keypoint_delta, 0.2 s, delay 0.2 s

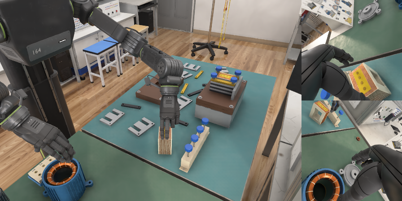R -270 435 388, 0 100 0, 99 0 -17, 81, tips 13 -10 103, 18 89 104, 3 90 105, -11 90 102, -24 88 86. L 32 513 553, 0 100 1, 8 -1 100, 74, tips 13 4 105, 20 -83 106, 5 -83 105, -8 -34 56, -18 -33 50. Base. Camera 617, -2 58 81, 100 3 0

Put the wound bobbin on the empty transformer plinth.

R500500499499500502499500501 L499503500502500494502499503t500500501i500500500r500499500l501500500 B500500500
